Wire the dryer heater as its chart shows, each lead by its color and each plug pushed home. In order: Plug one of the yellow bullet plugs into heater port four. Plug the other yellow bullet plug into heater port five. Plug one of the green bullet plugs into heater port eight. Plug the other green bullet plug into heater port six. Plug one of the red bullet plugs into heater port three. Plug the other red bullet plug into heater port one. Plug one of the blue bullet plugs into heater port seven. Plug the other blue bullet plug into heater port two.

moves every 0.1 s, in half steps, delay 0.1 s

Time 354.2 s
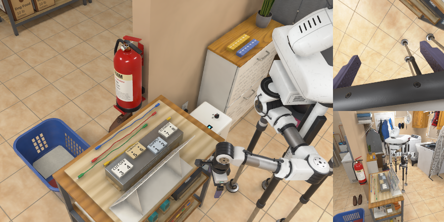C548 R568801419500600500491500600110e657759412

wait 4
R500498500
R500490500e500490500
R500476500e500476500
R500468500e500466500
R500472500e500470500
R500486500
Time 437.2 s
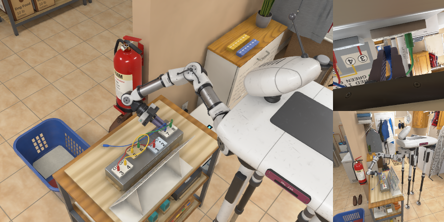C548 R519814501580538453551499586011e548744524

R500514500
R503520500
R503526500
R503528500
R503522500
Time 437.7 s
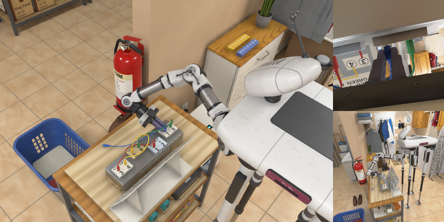C548 R519816501580537453551499586011e547747524

hold
hold
hold
hold
hold
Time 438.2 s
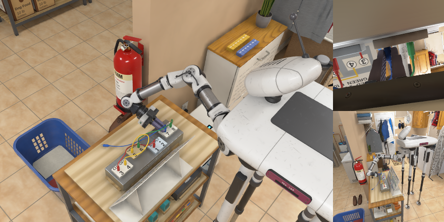C548 R519816501581536453551499586011e547747524

R501512501
R501502501504500504510
hold
R501500501
hold
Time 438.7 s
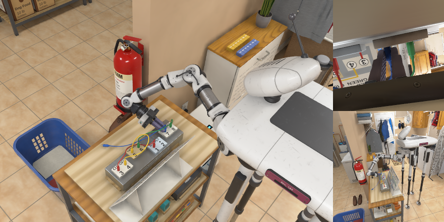C548 R519817501580537453551499586012e548746524

hold
hold
R496500501e495494497
R481494509e477488489
R463484519500498503500e460478479
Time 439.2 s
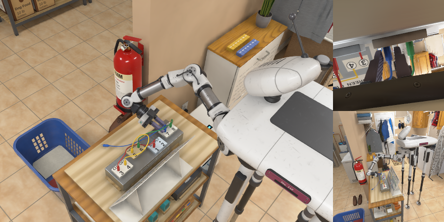C548 R518816501580538453551499586021e546745523

R436466524508494515500e456458472
R414452523516490531500e464444471
R401450512523484544500
R395456499527482551500
R393466488526480557500
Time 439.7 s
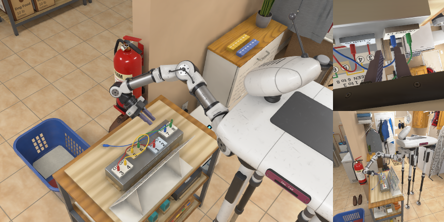C548 R497806506571563467543499591021e537731516

R395478481523480560500e505458488
R398492475520480562500e517484504
R400506471519480564500e523502514
R406522466517480568500e530520525
R412536463514478570500e534524526
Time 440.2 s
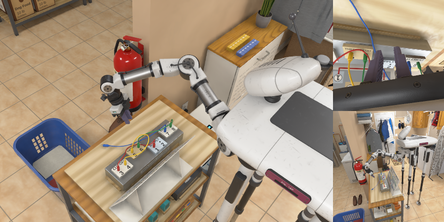C548 R469803500527596494524499597021e540727516

R423552464511478570500
R434566465509480567500
R452578470505482563500
R470582475501484552500e535552528
R484566482498490531500e516540515
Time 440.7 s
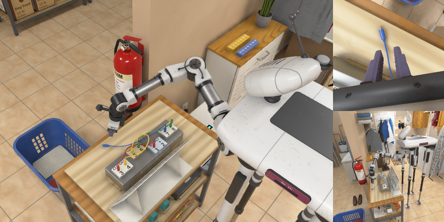C548 R451819491468595502504499600021e549737523

R494546490
R497526497
hold
hold
hold
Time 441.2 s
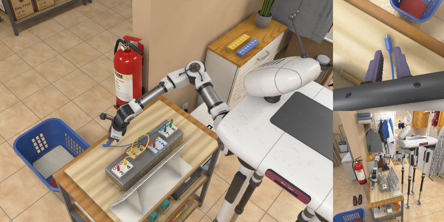C548 R449827489459591500501500600021e549741524

hold
hold
hold
hold
hold
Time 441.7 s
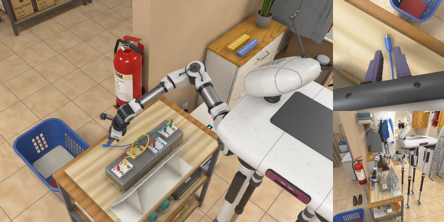C548 R449827489460591500501500600021e549741524

R497510500
R492520499501502501500
R489528499
R486532499500504500500
R487532501
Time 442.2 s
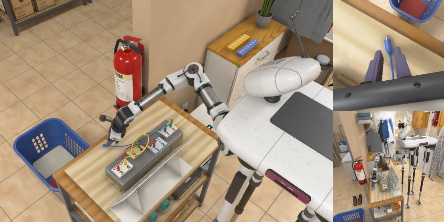C548 R447832489459591501502500600021e546745523

R489526499
R493516501
R496510501500500500479e492502497
hold
hold
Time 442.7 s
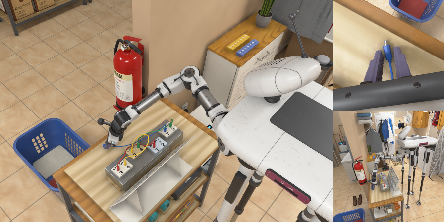C548 R445837489459591501503500600021e544748522

hold
hold
hold
R500498500
R501480499
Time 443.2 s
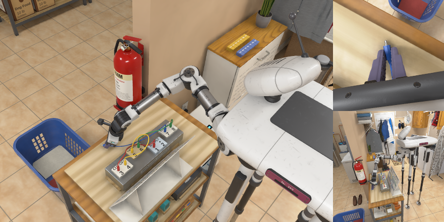C548 R445837489459591501503500600012e544748522

R507458499500502497500
R525434502498510480500e502446493
R546418504497520460500e490428482
R565418504493526447500e488436481
R581430504489528443500e491454484
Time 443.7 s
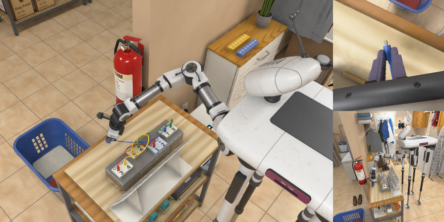C548 R452821489477597503514500599012e544734520

R589446504485530441500e492472488
R593456506482530441500e498486494
R596466506478530442500e504500502
R597474505475532442500e509510508
R598482502471532443500e515522514
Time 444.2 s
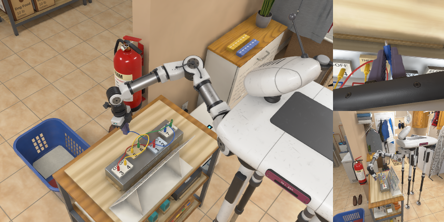C548 R477809491529595487542500591012e545731520

R598488502467532444500
R594494500462534445500
R588500497459534448500e535554525
R578508492459532454500e537560524
R562514488463528461500e536560519
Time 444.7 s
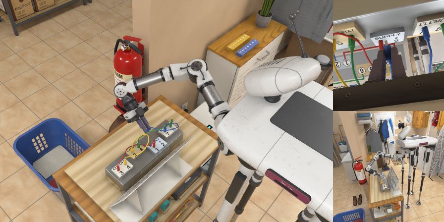C548 R502807490558561445569500573012e554743526

R542518487475518474500e523542511
R525516489488508489500e514524507
R512510492
R504504496
R500502500500500500500
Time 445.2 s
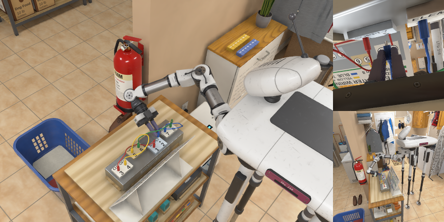C548 R510811487559542430577500564012e558750528

R500500500
hold
hold
hold
hold
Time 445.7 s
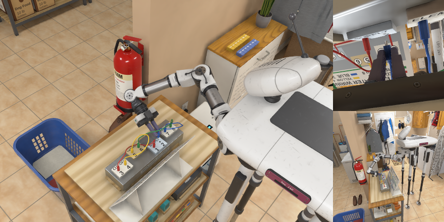C548 R510811487559542430577500564012e558750528

hold
hold
R503502495
R506504489499500499500
R511508485
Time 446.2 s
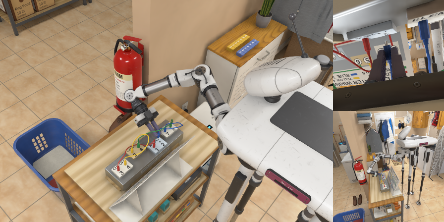C548 R511811487559541430577500564012e558750528

R511510485499500499500
R508510491
R502510496
R501512499
R500512500
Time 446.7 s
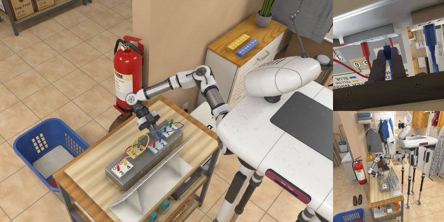C548 R513814484559540430577500564012e559752528

R500514500
R501520499
R501526499
R501530499e492512499
hold
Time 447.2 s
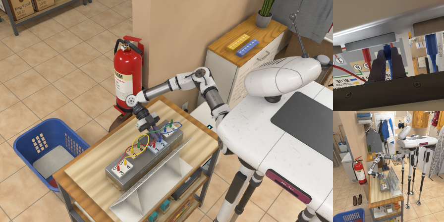C548 R513817484559539430576500564012e558754528

R501522499
hold
hold
hold
R501512499
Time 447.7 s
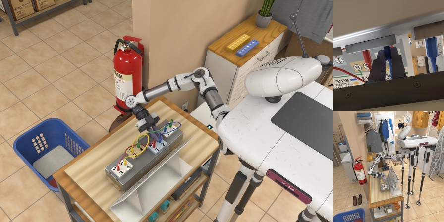C548 R513817484560538429576500565012e558754528

R501504499504500502510
R501502499
hold
R500500500
R497498503
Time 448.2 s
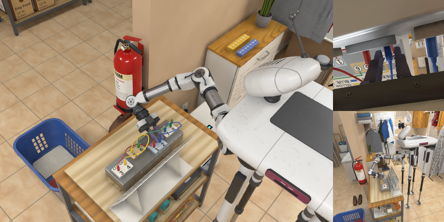C548 R513817484560540430576499565022e558754528

R489496512
R478490527503500503500
R462478544511500509500e481472493
R448464559520500517500
R445454565526500520500
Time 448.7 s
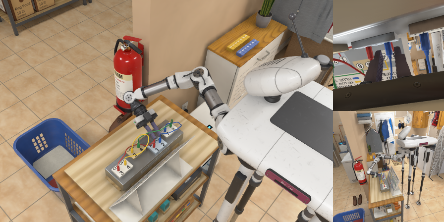C548 R506813492557547433576500565022e554749527

R448448565526500520529
R452446558522500518500e487450488
R460448549516500515500e487456488
R471462534511500509500
R482476522507500505500
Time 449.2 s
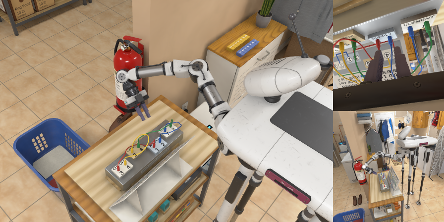C548 R493799507548568444577500564027e551737524

R492490509
hold
R500500500
hold
hold
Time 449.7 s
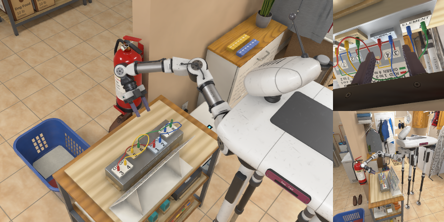C548 R492796509547569445577499564051e550737524

hold
hold
hold
hold
hold
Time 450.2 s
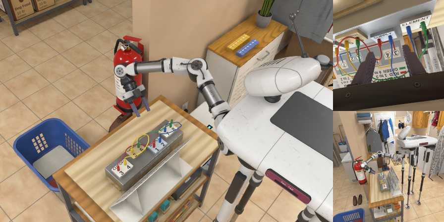C548 R492797509547569445577499564051e550737524

hold
hold
hold
hold
hold
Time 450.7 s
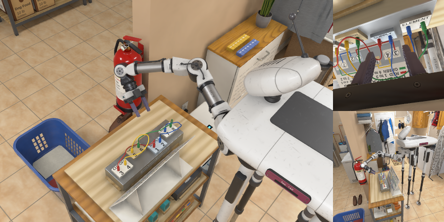C548 R492797509547569445577499564051e550737524

hold
hold
hold
hold
hold
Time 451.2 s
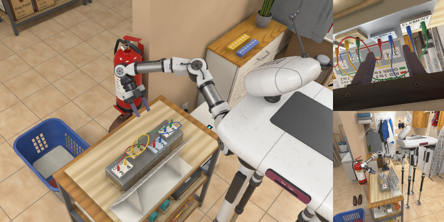C548 R492797509547569445577499564051e550737524

hold
hold
hold
hold
hold
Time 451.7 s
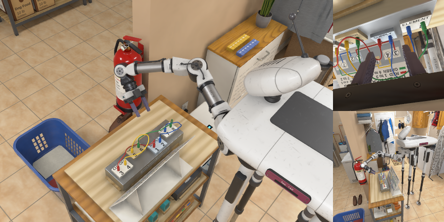C548 R492797509547569445577499564051e550737524

hold
hold
hold
hold
hold
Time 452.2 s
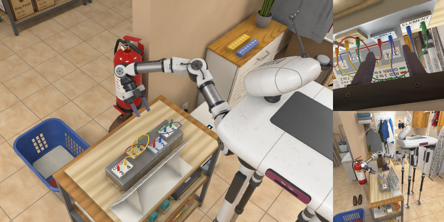C548 R492797509547569445577499564051e550737524

done
